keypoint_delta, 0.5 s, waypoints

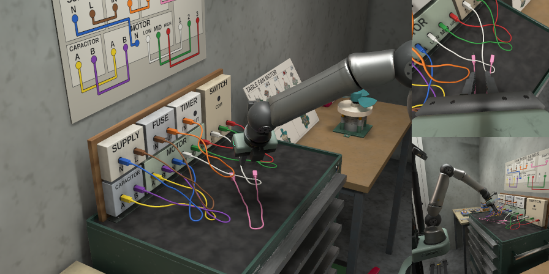R 96 671 1246, -12 82 56, 98 0 22, 22. Camera 1732, -1 43 90, 100 3 0

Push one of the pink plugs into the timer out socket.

R471540520
